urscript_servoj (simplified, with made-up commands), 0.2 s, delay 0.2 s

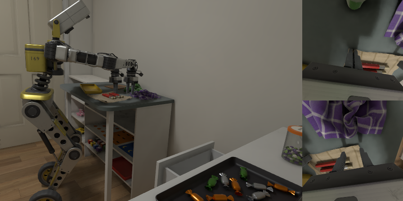R joints 82 11 -87 64 82 -88 25, 530 -40 845, -1 0 -100, 46 -89 0, 42. L joints 70 37 -80 100 75 -83 87, 452 117 815, 5 -12 -99, 43 -89 13, 2. Torso joints 354. Base. Camera 191 -1490 1142, 32 92 -23, 95 -31 7
right: servoj([1.4274, 0.1862, -1.5142, 1.1136, 1.4369, -1.5400, 0.4441])
right: rq_move(157)
left: servoj([1.2233, 0.6444, -1.3991, 1.7389, 1.3042, -1.4475, 1.5198])
left: rq_move(250)
set_torso([0.354])
set_base([0.000, 0.000, 0.0000])

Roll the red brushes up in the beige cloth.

right: servoj([1.3814, 0.1554, -1.5296, 1.0740, 1.4045, -1.4948, 0.4391])
left: servoj([1.1549, 0.7491, -1.3398, 1.8086, 1.3182, -1.2983, 1.4661])
left: rq_move(242)
set_base([0.000, 0.000, -0.0003])
